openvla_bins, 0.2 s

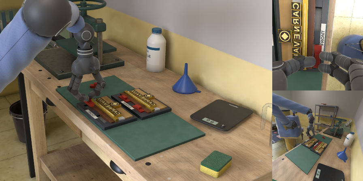R -190 31 1559, 0 92 39, -84 22 -50, 6, tips 0 -16 159, 15 13 160, -15 13 161. Base. Camera 1626, 1 -91 -42

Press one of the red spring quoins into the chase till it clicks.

128 129 129 128 128 128 0 128 128 128 128 128 128 128 128 128 128 128 128
